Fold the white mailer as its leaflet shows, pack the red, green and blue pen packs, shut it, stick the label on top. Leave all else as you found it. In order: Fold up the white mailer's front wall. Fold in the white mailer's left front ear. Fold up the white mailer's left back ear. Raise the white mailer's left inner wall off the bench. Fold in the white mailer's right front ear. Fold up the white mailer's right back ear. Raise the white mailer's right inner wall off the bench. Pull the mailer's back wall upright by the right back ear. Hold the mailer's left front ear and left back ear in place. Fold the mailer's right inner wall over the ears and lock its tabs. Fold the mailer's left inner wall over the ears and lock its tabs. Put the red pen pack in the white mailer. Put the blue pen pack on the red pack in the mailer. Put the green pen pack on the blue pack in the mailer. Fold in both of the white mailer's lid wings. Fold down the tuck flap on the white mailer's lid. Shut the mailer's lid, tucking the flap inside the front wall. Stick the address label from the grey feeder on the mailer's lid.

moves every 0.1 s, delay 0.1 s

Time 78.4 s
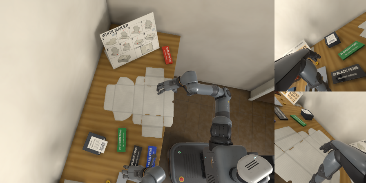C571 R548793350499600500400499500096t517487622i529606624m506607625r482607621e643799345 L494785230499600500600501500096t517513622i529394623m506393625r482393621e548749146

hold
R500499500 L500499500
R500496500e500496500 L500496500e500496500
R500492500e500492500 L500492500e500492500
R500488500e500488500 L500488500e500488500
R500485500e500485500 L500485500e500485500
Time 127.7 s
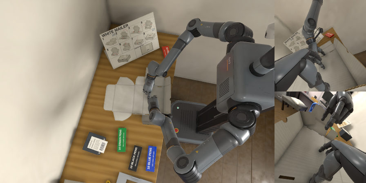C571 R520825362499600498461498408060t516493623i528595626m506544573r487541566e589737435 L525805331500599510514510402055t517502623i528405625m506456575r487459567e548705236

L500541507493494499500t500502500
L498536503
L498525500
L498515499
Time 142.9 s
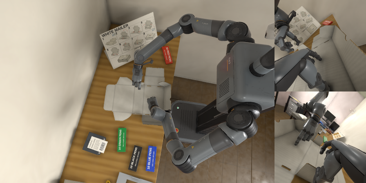C571 R499807372496598479484479404027t517516607i527576608m506544575r487540567e573724431 L526825335499600501523501403056t516503624i528406625m506456573r487459566e551724244

R527511540503500499500e523494525
R532519539503500499500e524496522 L503519494
R532520539503500499500e524497520
R532521539503500498500e525497518
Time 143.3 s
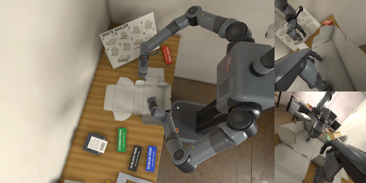C571 R512810389496598483483483403027t517516607i527576608m506544575r487540567e582720442 L526825335499600501523501403056t516503624i528406625m506456573r487459566e551724244

R532520539503500498500e525497516
R532519539503500499500e524497514
R530521536503500499500
R518526522
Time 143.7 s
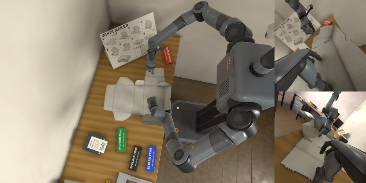C571 R528820408497599488483488402027t517516607i527576608m506544575r487540567e596719450 L526825335499600501523501403056t516504624i528406626m506456573r487459566e551724244

R505530508501499499500
R498524500
R497515499
hold
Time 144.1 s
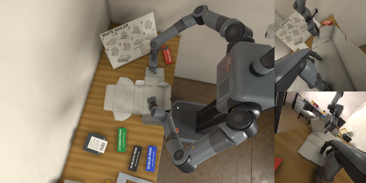C571 R530829410498599489484489402027t517516607i527576608m506544575r487540567e595724448 L526825335499600501523501403056t516504624i528406626m506456573r487459566e551724244

R499504500
hold
Rt500499501
R498503499
R498503496
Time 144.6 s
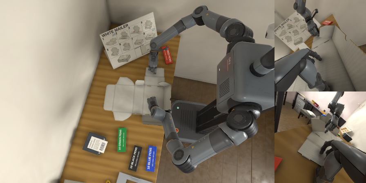C571 R530829410498599490484489402027t517517607i527576608m506544575r487540567e595725447 L526825335499600501523501403056t516503624i528406625m506456573r487459566e551724244

R497503493t500499501
R497503491
R498503491
R498503494
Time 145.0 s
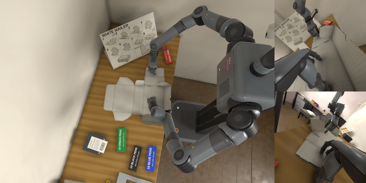C571 R529829407498599490484490402028t517516608i527576608m506544575r487540567e595725447 L526825335499600501523501403056t516503624i528406625m506456573r487459566e551724244

hold
hold
R498503497
R498503495
hold
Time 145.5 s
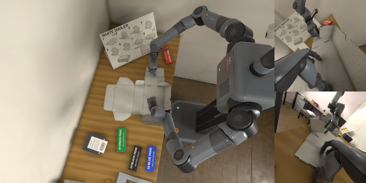C571 R529829406498599490484490402028t517515608i527576608m506544575r487540567e594725447 L526825335499600501523501403056t516504624i528406625m506456573r487459566e551724244

hold
Rt500501500
hold
Rt500502500
R498503496
R498503495
R498500495
R498497495t500503500e499495502
R498493494
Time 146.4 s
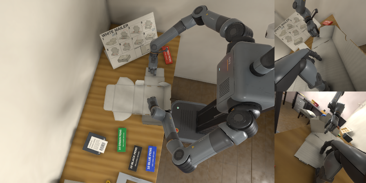C571 R529828406498599490483490402029t517515609i527576608m506544575r487540567e594725447 L526825335499600501523501403056t516504624i528406626m506456573r487459566e551724244

R498489493
R497486492t501504498
R497485490
R497484486t501505497
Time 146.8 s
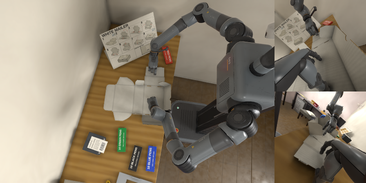C571 R529823405498599490483490402030t517514609i527576608m506544575r487540567e595721449 L526825335499600501523502403056t516504624i528406626m506456573r487459566e551724243

R497483483
R497484479t501506497
R497489480499500499500
R500501496
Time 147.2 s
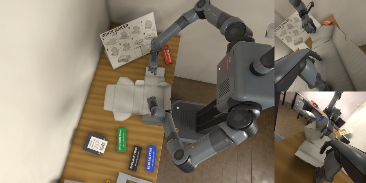C571 R529816401498599490483490402027t518516607i527576608m506544575r487540567e595716451 L526825336499600501523502403056t516504624i528407626m506456573r487459566e551724243

R503513516498500499500t500503499e505505500
R503519528491500501500t500501500e507519496
R501518530484500503500t500498501e508526492
R501520519488501502500t500497502e502526489
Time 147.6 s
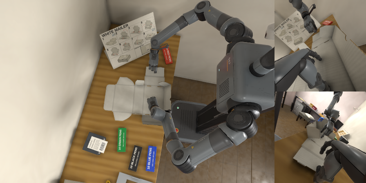C571 R530820408497598482484481403024t518520606i527576608m506544575r487540567e597719451 L526825335499600501523501403056t516503624i528406625m506456573r487459566e551724244

R499521503t500497501
R496514484499500500500 L503519494
R496504472
R496490476
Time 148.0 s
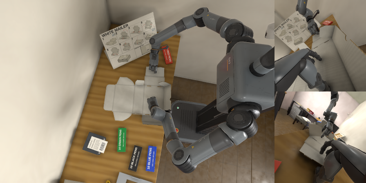C571 R530826406495596473484473405027t518517607i527576608m506544575r487540567e597728447 L526825335499600501523501403056t516504624i528406626m506456573r487459566e551724244

R497479485
R497476487e502480511
R496478483
R496480480t499500500
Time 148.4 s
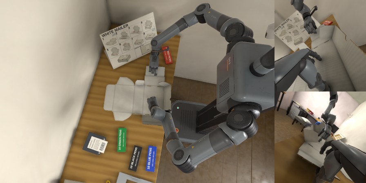C571 R530818399495596474483473405028t518516607i527576608m506544575r487540567e598723450 L526825335499600501523502403056t516504624i528406626m506456573r487459566e551724244

R495482477 L503519493
R495480472
R495478468
R495478465
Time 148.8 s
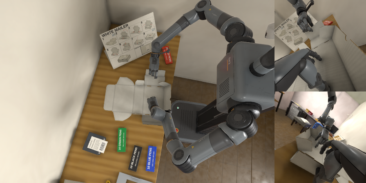C571 R529808388495596474483473405028t517516608i527576608m506544575r487540567e597718452 L526825335499600501523501403056t516504624i528406626m506456573r487459566e551724244

R494482462e485489497
R494487457
R493494452t500500501
R494503452
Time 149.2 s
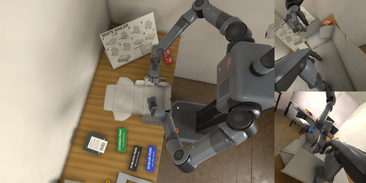C571 R527801368495596474484473405028t517516608i527576608m506544575r487540567e589713449 L526825335499600501523501403056t516504624i528406625m506456573r487459566e551724244

R495507459t500500501
R496494483500500500500e488493495
R498477507e502479509
R499468518500500500500t501500500e512477515
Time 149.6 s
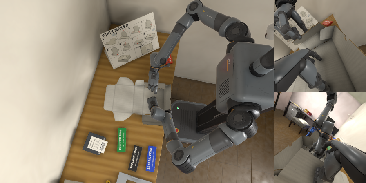C571 R526799359495596474484474405028t517516608i527576608m506544575r487540567e583713446 L526825335499600501523501403056t516503624i528406625m506456573r487459566e551724244

R496471520500499499500t501501499i500498500
R479494520502498494500t500501499i499495500
R460519519505497489500
R451530518506496487500i500496501 L502519494499500499500
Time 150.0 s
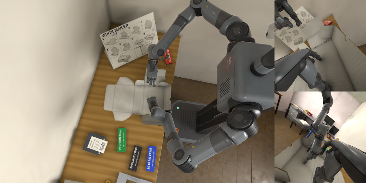C571 R522792368501597476484477404025t517517608i526573608m506544575r487540567e586708449 L526825335499600501523501403056t516503624i528406625m506456573r487459566e551724244

R452530518505495488500t500504500i500498500
R462524516504496491500t500502500i500499500
R471518513504498493500t500505500i500498500e479519463
R475516512504499494500t500504500e482518462
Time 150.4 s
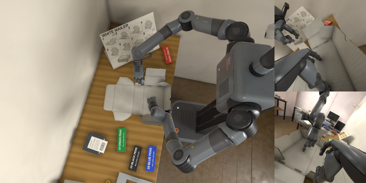C571 R505802375518597483487485402022t517519608i526570609m506544575r487540567e571718432 L526825335499600501523501403056t516504624i528406625m506456573r487459566e550723244

R476517511504498494500t501506499i500494498m500500499r500500499e480514452
R482512507503499496500t500501500i500499500m500499500r500499500
Rt500503499i500496499m500500499r500500499
R497502502501500500500t499499500i500503501m500500501r500500501
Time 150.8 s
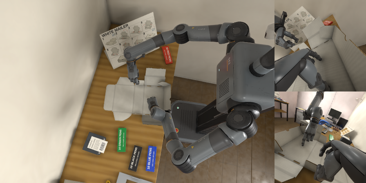C571 R498807378525596487488490401015t518524607i526567608m506544575r487540566e563724414 L526825335500600501523501403056t516504624i528406625m506456573r487459566e550724244

L503519494
Rt500500501i500501501
R497507501499500500500t501501500i500498500m500500499r500500499
R498514502498500500500t501500500i500499500m500500499r500500499
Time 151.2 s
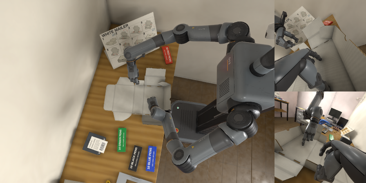C571 R498807378525596487489490401015t517524608i526568609m506544575r487540567e562724414 L526825335499600501523501403056t516504624i528406626m506456573r487459566e551724244

R498517502t500501500i500499500
R496515502500500501500t500507498i499494497m500500499r500500499e493505467
R498512499500499500500t500503500i500498500m500500501r500500501e499509472
R502510498500500499500t500505499i499496499m500500499r500500499e503511486
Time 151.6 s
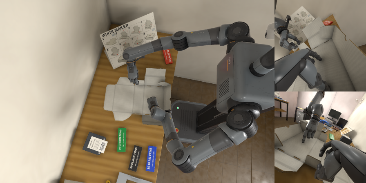C571 R498813379524596485489488401008t518529606i525563607m506544574r487540566e560728401 L526825335499600501523501403056t516504624i528406626m506456573r487459566e550724244

Rt500497501i500502501m500500501r500500501e503506496
R498502502t500499501i500502501
hold
hold
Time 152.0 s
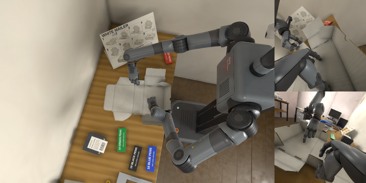C571 R499814379524596485489488401010t518528607i526565609m506544575r487540567e561729400 L526825335499600501523501403056t516504624i528406625m506456573r487459566e551724244

hold
hold
R496506499500500503500
R497510498500501506500t500503500i500497500
R499509499500501504500t500505500i500495500
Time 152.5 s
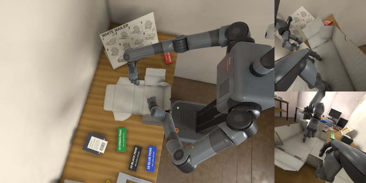C571 R498815379522596486489488401010t518528608i526565609m506544575r487540567e562730401 L526825335499600501523501403056t516504624i528406625m506456573r487459566e551724244

hold
Ri500495500
R498502499500500500500i500495500
Rt500501500i500495500
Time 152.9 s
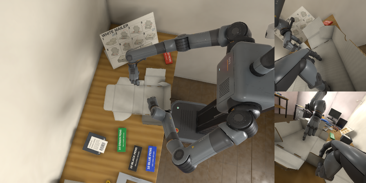C571 R498817378519597485489487401003t518532608i525560609m506544575r487540567e566734406 L526825335499600501523501403056t516504624i528406626m506456573r487459566e551724244

Rt500502500i500495500
Rt500504500i500495500
Rt500504500i500495500
Rt500504500
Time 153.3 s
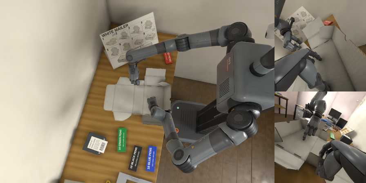C571 R498817378518597486489487401000t518535608i525554609m506544575r487540567e566735406 L526825335499600501523501403056t516504624i528406626m506456573r487459566e551724244

Rt500504497i500496497m500500499r500500499
Rt502512493i499489492m500500497r500500497
Rt504519487i499482485
Rt504521487i499481484m500500497r500500497
Rt504522487i499480484m500500497r500500497
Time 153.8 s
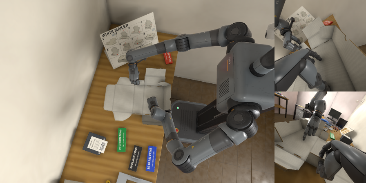C571 R498817378518597485488487401000t518537607i524552609m506544573r487540565e566735406 L526825335499600501523501403056t516504624i528406625m506456573r487459566e551724244

Rm500500497r500500497
Rm500500497r500500497
Ri499479483m500500497r500500497
hold
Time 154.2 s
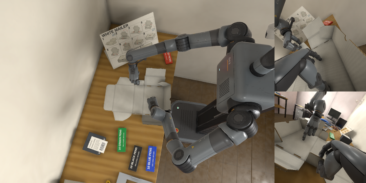C571 R498817378518597485488487402000t518537608i524552609m506544569r487540561e567735407 L526825335499600501523501403056t516504624i528406625m506456573r487459566e551724244

Rm500500497r500501498
hold
hold
R500499498505499503500t504522486m500501498r500501498
R503496496510499505500
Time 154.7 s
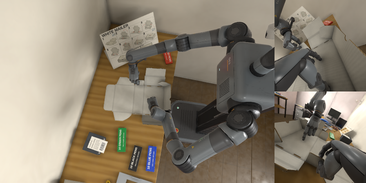C571 R498817378518597485488487402000t518537608i524552609m506544565r487541558e567735407 L526825335499600501523501403056t516504624i528406625m506456573r487459566e551724244

R506495495511499506500
R509495495508500508500
R514494496504499511500
R518495497502499513500
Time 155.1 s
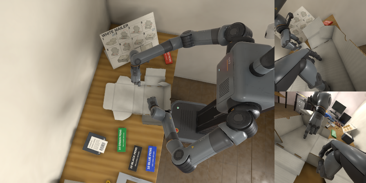C571 R501815377508600499487500401000t517538608i524552610m506545564r487542556e578742419 L526825335499600501523501403056t516504624i528406626m506456573r487459566e551723244

R520497498502500514500
R521500497502500514500
R522502497502499514500i499479481r500501500
R523505496502500511500
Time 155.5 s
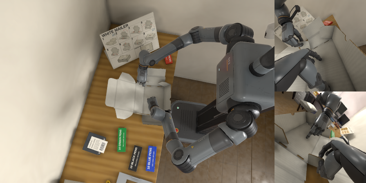C571 R507812376486599502486501401000t517538607i524552610m506545564r487542556e595746429 L526825335500600501522501403056t516504624i528406626m506456573r487459566e550723244

R523507495503503506500
R523510494502506498500
R523513493500508492500
R517511494499506492500t505520488i498478480
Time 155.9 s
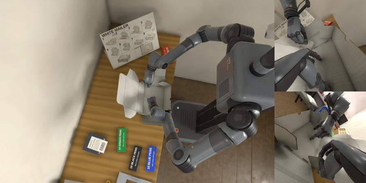C571 R516813375475597507480502402000t516538607i524552610m506545564r486543556e608749432 L526825335499600501522501403056t516504624i528406626m506456573r487459566e550724244

hold
hold
R506508496499502495500
R509511495498505494500
